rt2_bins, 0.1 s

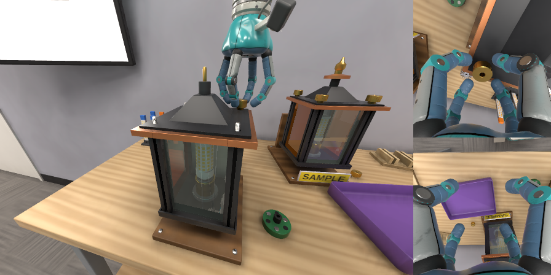R 274 -327 1096, 1 -1 -100, 76 65 0, 78, tips 0 -46 123, 45 0 123, 0 46 123, -46 0 123. L 459 -2 1030, 0 1 -100, -90 44 0, 39, tips 0 26 123, 26 0 123, 0 -26 123, -27 0 123. Base. Head 10 24. Camera 168 16 1073, 90 16 -41, 18 -98 0

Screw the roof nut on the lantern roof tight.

0 128 128 128 128 128 128 97 128 128 128 128 128 128 128 128 128 128 128 128 128 128 129 128 128 168 176 128 128 128 128 128 128 128 128 128 128 128 128 128 128 128 128 128
